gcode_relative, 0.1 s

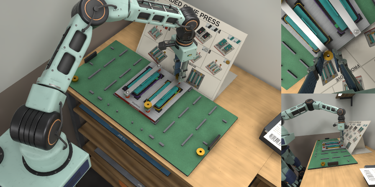R 626 -124 78, -1 1 -100, 54 84 0, 28. Base. Camera -250 -516 1137, 52 34 -78, 56 -83 1

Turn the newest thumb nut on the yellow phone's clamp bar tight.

G91 G1 X0.0 Y0.0 Z0.0 A0.0 B0.0 C0.0 S0.3
